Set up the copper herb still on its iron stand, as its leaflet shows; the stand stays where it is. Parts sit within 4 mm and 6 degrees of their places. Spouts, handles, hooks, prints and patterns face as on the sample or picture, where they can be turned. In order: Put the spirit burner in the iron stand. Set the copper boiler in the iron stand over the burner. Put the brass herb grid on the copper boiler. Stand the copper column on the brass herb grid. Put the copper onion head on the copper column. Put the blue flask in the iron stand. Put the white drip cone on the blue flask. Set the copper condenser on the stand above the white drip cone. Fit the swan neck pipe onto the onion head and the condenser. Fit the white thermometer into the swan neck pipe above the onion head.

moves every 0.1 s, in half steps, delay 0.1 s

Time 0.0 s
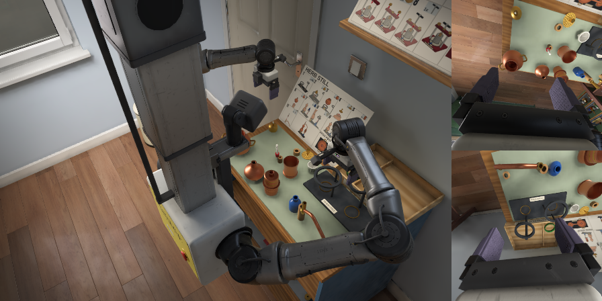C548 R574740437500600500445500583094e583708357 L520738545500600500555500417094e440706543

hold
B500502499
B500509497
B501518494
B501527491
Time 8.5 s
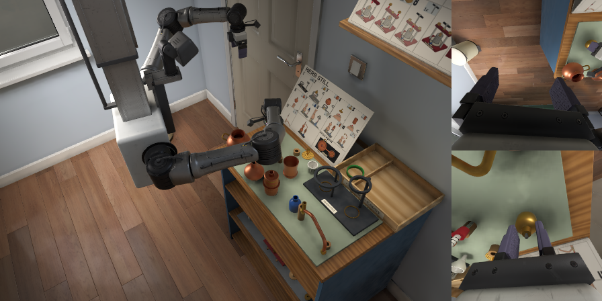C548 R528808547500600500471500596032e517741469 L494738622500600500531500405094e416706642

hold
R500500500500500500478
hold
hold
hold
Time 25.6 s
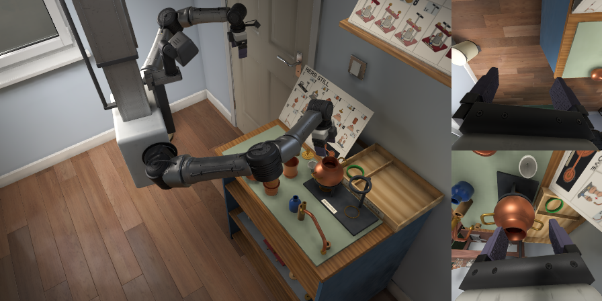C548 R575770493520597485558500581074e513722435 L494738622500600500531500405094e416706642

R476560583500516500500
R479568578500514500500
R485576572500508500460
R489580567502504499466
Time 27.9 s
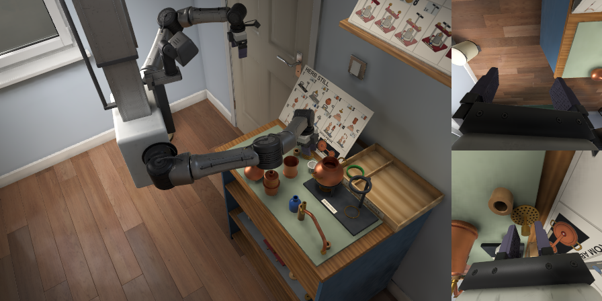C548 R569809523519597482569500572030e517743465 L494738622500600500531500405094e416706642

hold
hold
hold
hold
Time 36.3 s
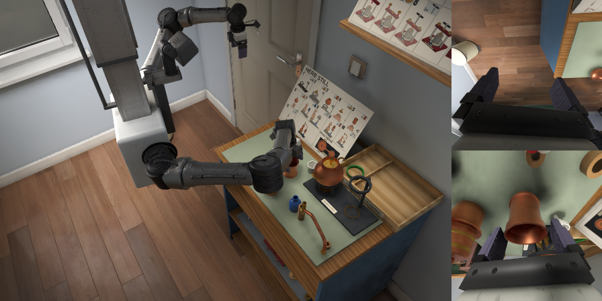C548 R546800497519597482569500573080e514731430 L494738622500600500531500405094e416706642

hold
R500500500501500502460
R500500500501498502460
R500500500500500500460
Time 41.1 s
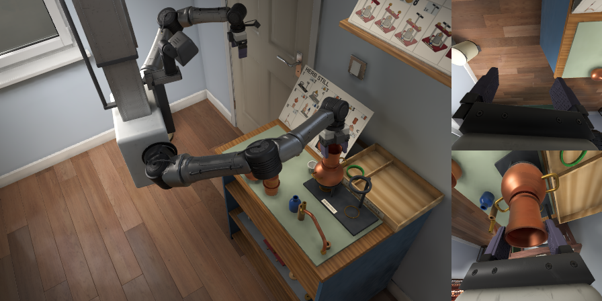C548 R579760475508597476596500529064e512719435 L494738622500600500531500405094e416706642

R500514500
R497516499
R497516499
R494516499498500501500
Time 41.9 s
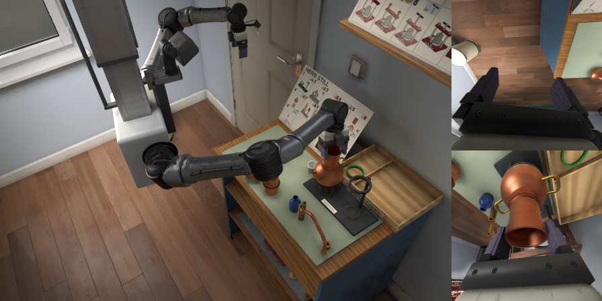C548 R579762475508597476596500529064e512720434 L495738622500600500531500405094e416706642

R500506500
R500502500
hold
hold
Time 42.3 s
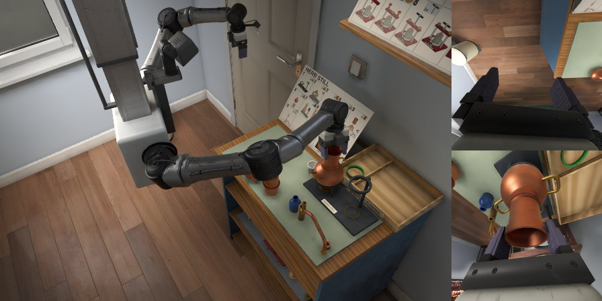C548 R579762475508597475596500529064e512720435 L494738622500600500531500405094e416706642

R500502500500500500510
hold
hold
hold
R500494500
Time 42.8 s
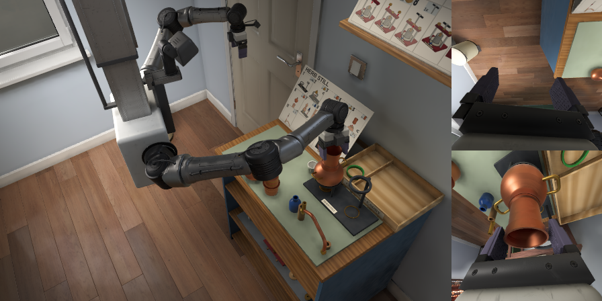C548 R579762475508597475596500529074e512720435 L494738622500600500531500405094e416706642

R500478500
R498462501
R488450503503500501500
R469452508507502503500
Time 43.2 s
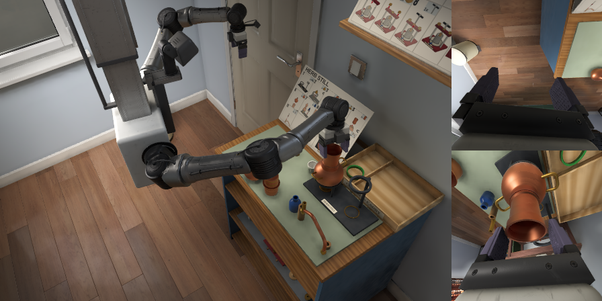C548 R579756475508597476596500529074e511717435 L494738622500600500531500405094e416706642

R436468516513510506500e481476460
R408486524520514506466e475482437
R396508528520514506500e476494430
R394524529520512506500
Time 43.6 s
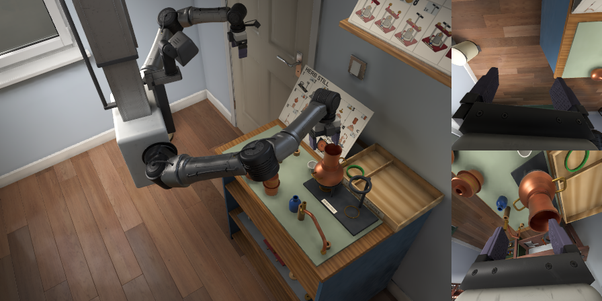C548 R567750478504599484597500523074e508713427 L494738622500600500531500405094e416706642

R397536529519512504500
R399542528518512505500
R402548529517510503500
R404554529517508503500
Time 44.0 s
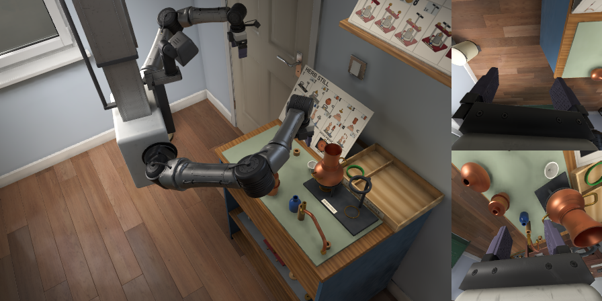C548 R542758485501600499599499514051e504717412 L494738622500600500531500405094e416706642

R407556533518508505500e493520471
R409558533519508504500e495520477
R412562534518508502500e498522482
R414564533518508502500e501526487
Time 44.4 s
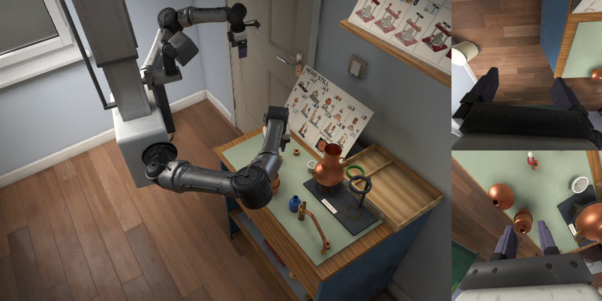C548 R523770492500599512600499508040e503721407 L494738622500600500531500405094e416706642

R421568533518508502500e506530491
R433568529518506502500e509530499
R457560521
R478546510506500501500
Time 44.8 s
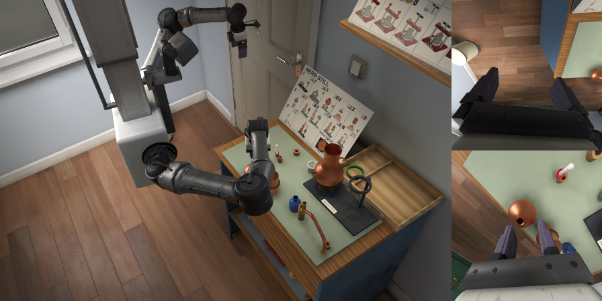C548 R508783498500597523600500503040e504726407 L494738622500600500531500405094e416706642

R493530504
R498518501
R500508500
hold
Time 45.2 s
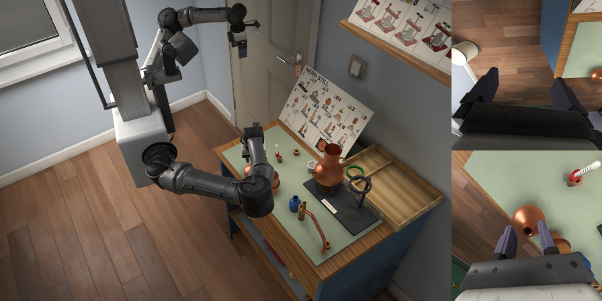C548 R505790499499597526600500503040e505729407 L494738622500600500531500405094e416706642

hold
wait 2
R500514500
R501528502
R499532503
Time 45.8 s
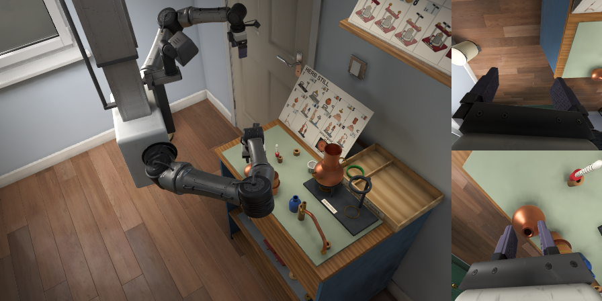C548 R505791499499597526600500503040e505730408 L494738622500600500531500405094e416706642

R498526501
R500516500
hold
hold
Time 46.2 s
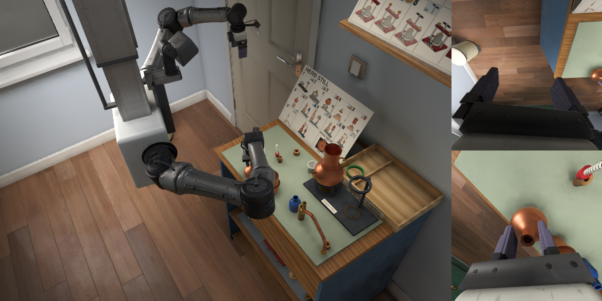C548 R505797500499597526600500503040e506733408 L494738622500600500531500405094e416706642

R500500500500500500460
hold
hold
hold
hold
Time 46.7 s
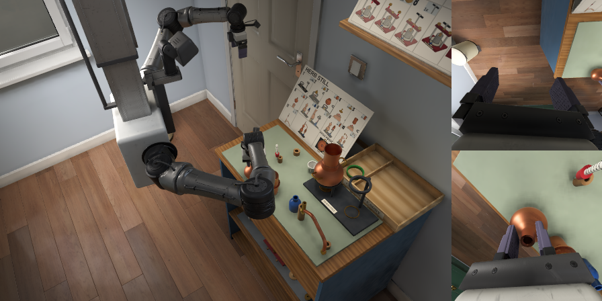C548 R505797500499597526600500503028e506733408 L494738622500600500531500405094e416706642

hold
hold
hold
R500482500
R503462501502502499500
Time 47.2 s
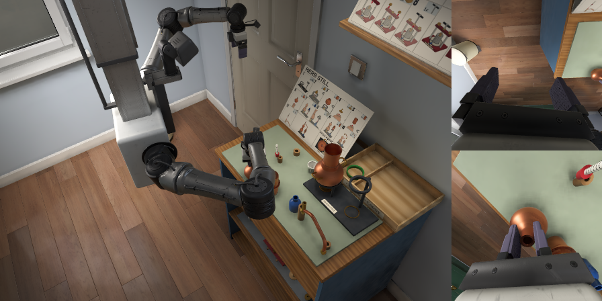C548 R505797500499597526600500503026e506733408 L494738622500600500531500405094e416706642

R512434504504510499500e487464492
R523414506504518499500
R539406505504522499500
R554408503507524500500
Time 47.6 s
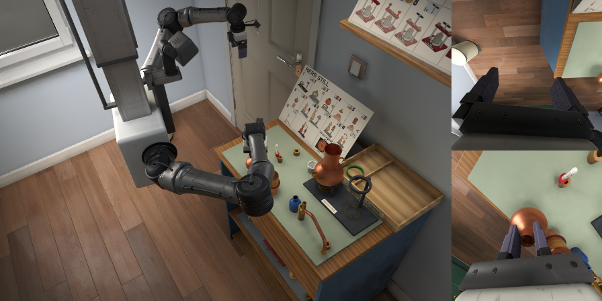C548 R510779500502596528600500492026e503725407 L494738622500600500531500405094e416706642

R564410499509522499500
R569414496506520498500e488472496
R573416491503518498500e490472499
R574420485503518498500e492474503
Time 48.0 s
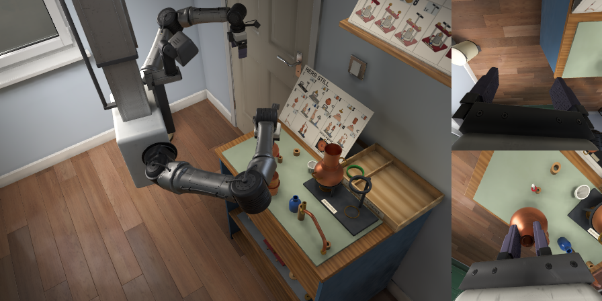C548 R525760499507594532597500477026e501719406 L494738622500600500531500405094e416706642

R576422481502524499500e494472509
R578426480500528500500
R580430476499528498500
R583432474499528498500
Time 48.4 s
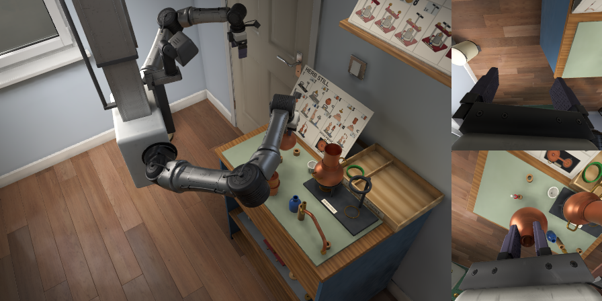C548 R539746495513594531592501461026e500715407 L494738622500600500531500405094e416706642

R586438470497524499500
R588444466497522502500
R591454464497520502500
R595464462496520501500
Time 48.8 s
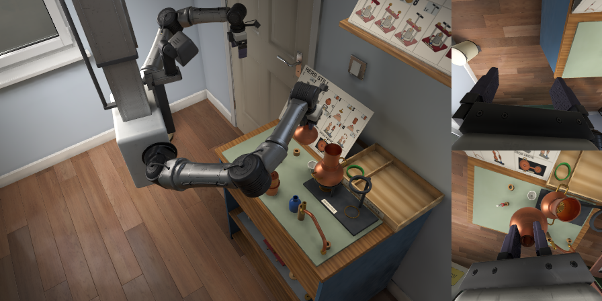C548 R560732487517595526583501444026e502710415 L494738622500600500531500405094e416706642

R593482460494522502500e517488551
R589498461493522504500
R566514469495516503500
R540526481496508501500
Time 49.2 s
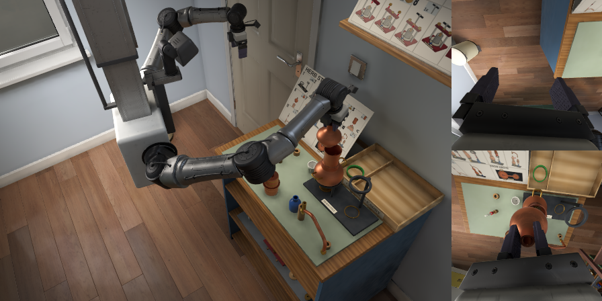C548 R577730480517596521574501433026e505709424 L494738622500600500531500405094e416706642

R518524491
R505516497498502501500
R500508500
hold
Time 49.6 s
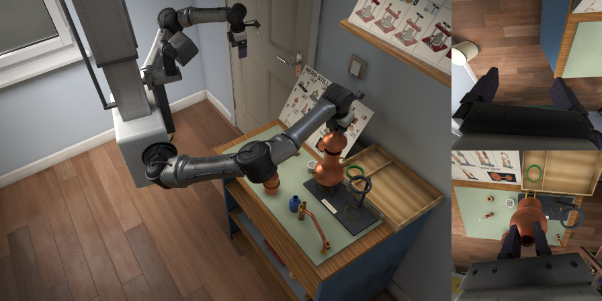C548 R580734478518597519572500431026e507711426 L494738622500600500531500405094e416706642

hold
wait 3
R500502500
R503506501
R503508501
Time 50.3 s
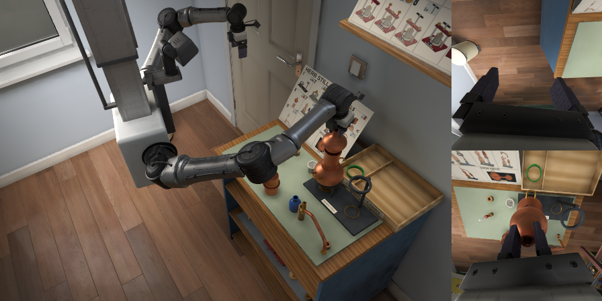C548 R580735478518597519572500431026e507711426 L494738622500600500531500405094e416706642

R500508500
R500508500
R500510500
R500510500
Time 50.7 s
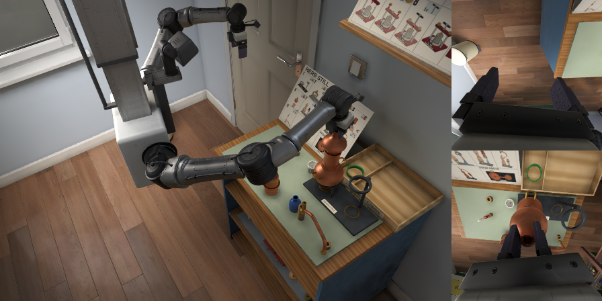C548 R580737478518597519572500431026e507712425 L494738622500600500531500405094e416706642

R500508500
R500512500
R500516500
R497522499
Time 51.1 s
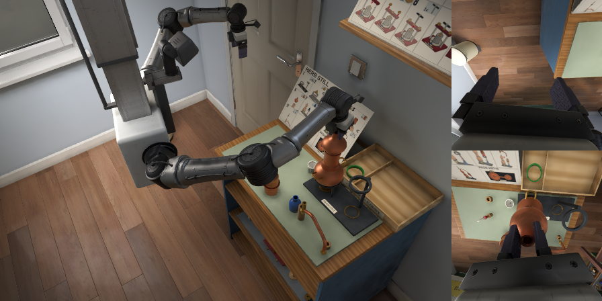C548 R580738479518597519572500431026e507713424 L494738622500600500531500405094e416706642

R496524498
R494524499
R494522499
hold
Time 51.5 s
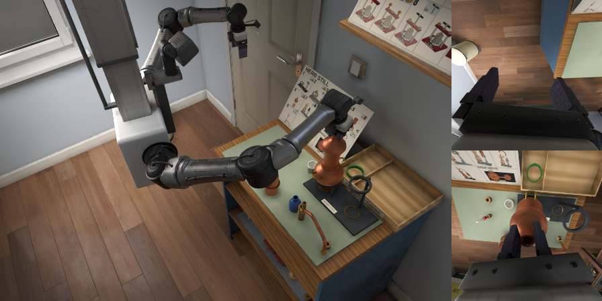C548 R580740478519596519572500431026e507714423 L494738622500600500531500405094e416706642

R497514499
R498510501
R500504500
R500500500
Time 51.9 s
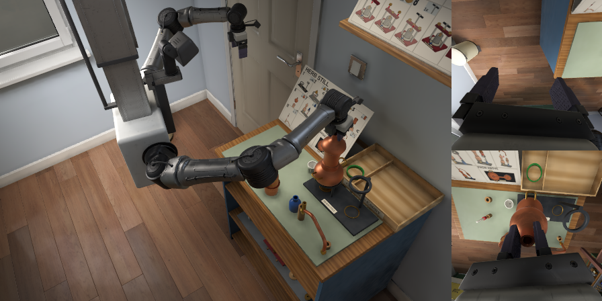C548 R580740478518597519572500431026e507714424 L494738622500600500531500405094e416706642

hold
hold
R500502500500500500510
R500502500500500500508
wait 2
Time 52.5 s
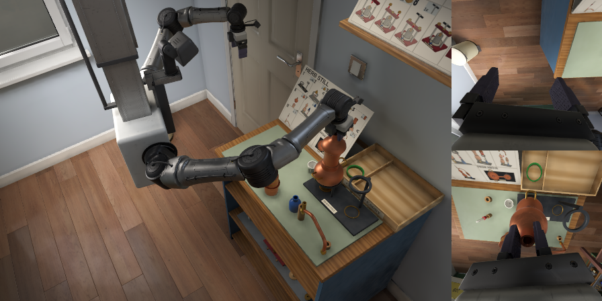C548 R580740478518597519572500431026e507714424 L494738622500600500531500405094e416706642

hold
hold
R502494499
R502480499
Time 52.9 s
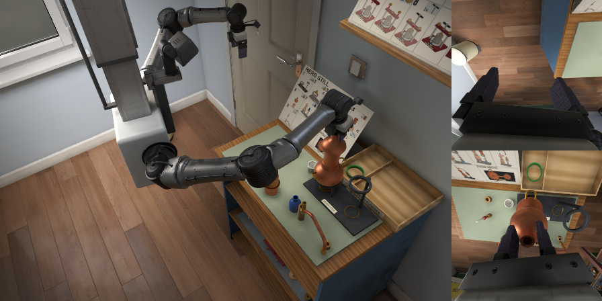C548 R580740478518597519572500431034e507714424 L494738622500600500531500405094e416706642

R497466499
R486458497502502499500
R472462490504506495500
R449486476507514493500
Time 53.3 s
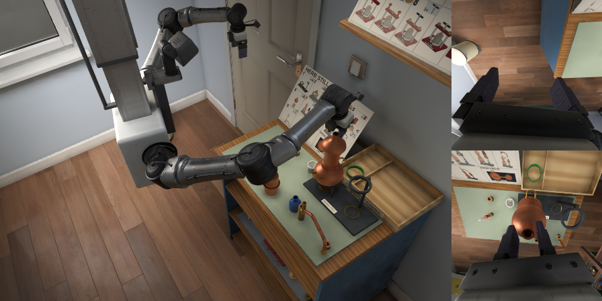C548 R578733478519596519571500430034e505710422 L494738622500600500531500405094e416706642

R431514464507520493505e454502401
R428542456507522493500
R437562458506522491500
R447576463510522486500
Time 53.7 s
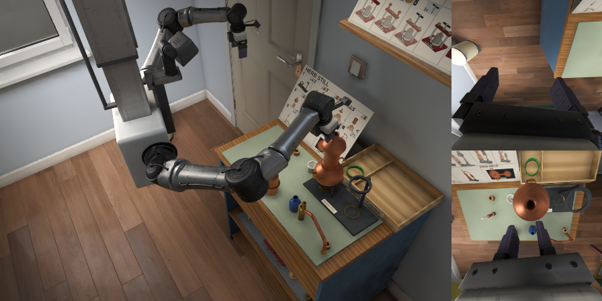C548 R565737470528594521561500420038e496714401 L494738622500600500531500405094e416706642

R456580466514522481500
R462584468515520478500
R466588470512520478500
R470590472510520479500
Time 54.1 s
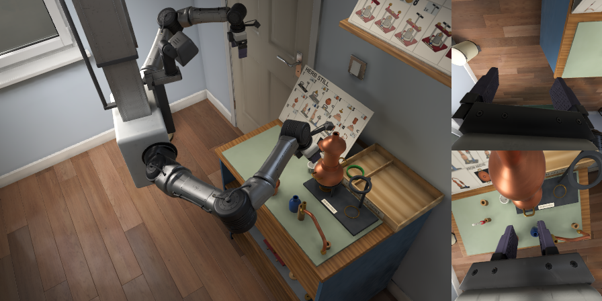C548 R555755463545586523547499412039e487726385 L494738622500600500531500405094e416706642

R472592473510520479500e463550455
R475592476510518479500e467544464
R476592478510516479500
R481588482509512477500
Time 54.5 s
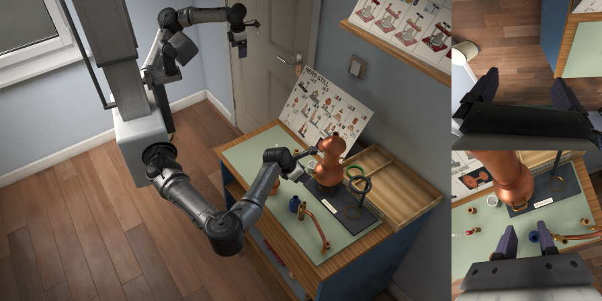C548 R550772458559577522535500406039e481734378 L494738622500600500531500405094e416706642

R485580484506506477500
R491562489505504482500
R494542494502502489500
R499524498
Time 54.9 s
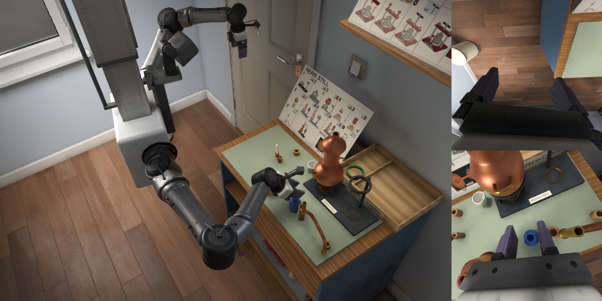C548 R546789455572566522529500404039e476743374 L494738622500600500531500405094e416706642

R502514499
hold
hold
hold
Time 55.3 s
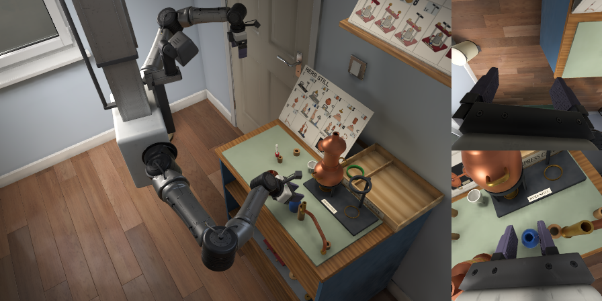C548 R546793454573564522529500404039e476745373 L494738622500600500531500405094e416706642

hold
hold
R500512500502500499500
R500526500
R498530501
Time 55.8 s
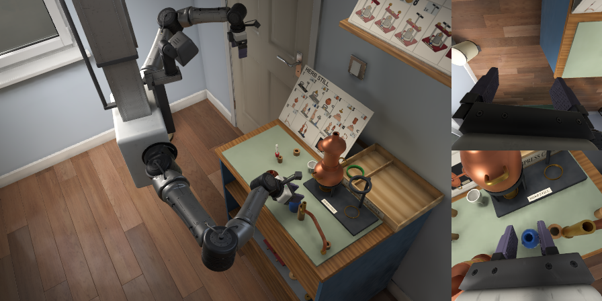C548 R546795454574564522529500404039e476745374 L494738622500600500531500405094e416706642

R500524500501502502500
R500514500
R500504500500500500500
hold
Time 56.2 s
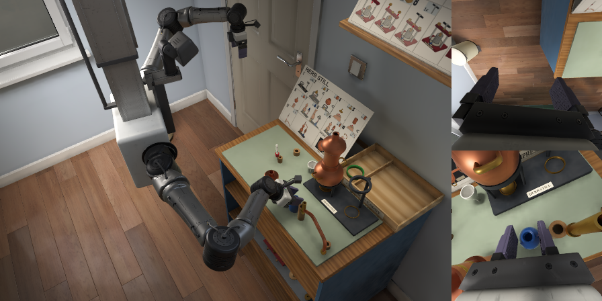C548 R546799455573564522528501404039e478746374 L494738622500600500531500405094e416706642

R500500500500500500478
hold
hold
hold
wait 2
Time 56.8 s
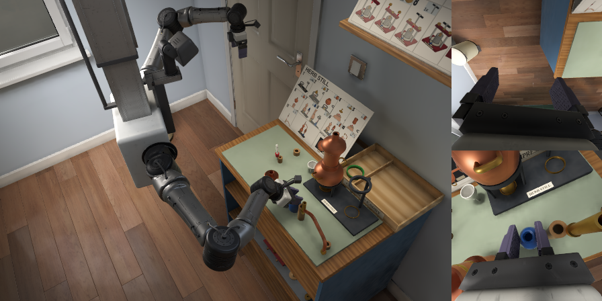C548 R546799455573564522529501404023e478746374 L494738622500600500531500405094e416706642

hold
hold
R500500500500500500494
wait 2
R501482502
R502462506500498500500
R505438518501492497500
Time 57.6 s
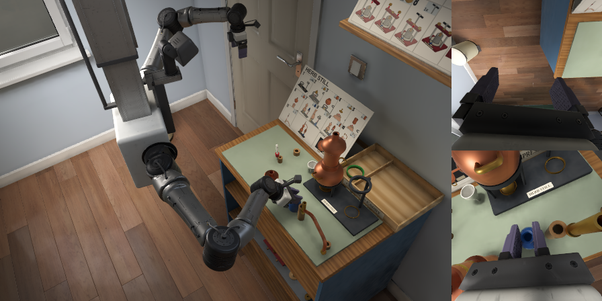C548 R546796455573564522529501404022e477745374 L494738622500600500531500405094e416706642

R511418528501486497500
R524406522501478497500
R538408504502472496500
R556434473502470496500e481486489
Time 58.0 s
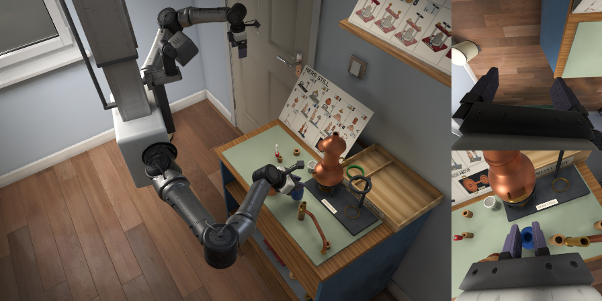C548 R549781459572563530538500408022e477742374 L494738622500600500531500405094e416706642

R569464448501470497500
R574494435499474498500
R574522435500476500500
R573542440500478500500
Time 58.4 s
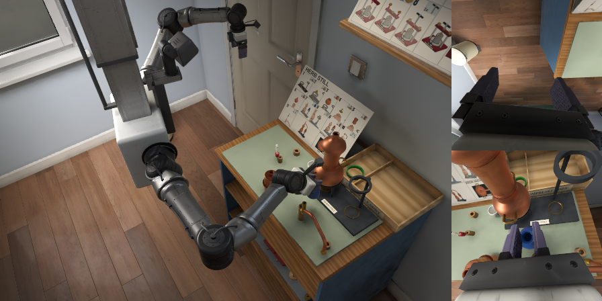C548 R563772450565562545557500418022e474741373 L494738622500600500531500405094e416706642

R573552447498480501500
R576560460497482502500
R576564474497482502500
R572560493498488501500
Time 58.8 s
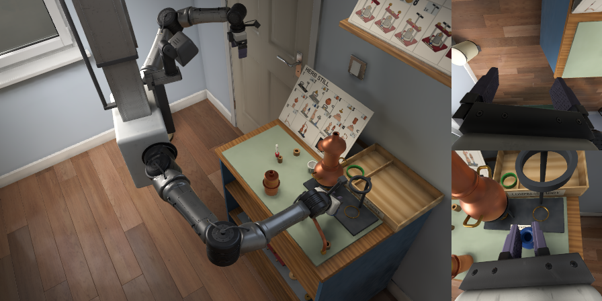C548 R579783438556563554569501427022e481742377 L494738622500600500531500405094e416706642

R565550512498494501500
R550528529
R539510537
R530500535e531494537
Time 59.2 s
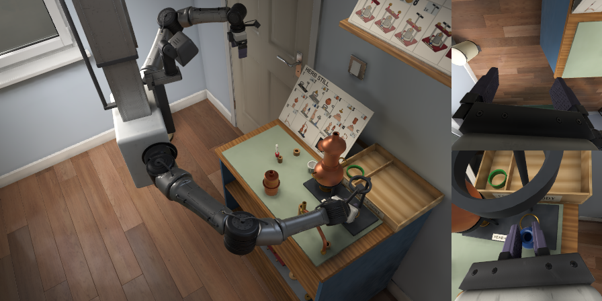C548 R594793440553564556573500431022e495747390 L494738622500600500531501405094e416706642

R525500531
R520498523
R510500512
R503500505
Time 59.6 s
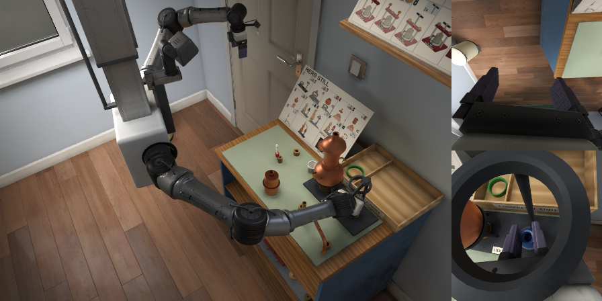C548 R599793446553564556573500431022e499746395 L494738622500600500531500405094e416706642

hold
R500500500
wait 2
R500502500
R500504500502500499500
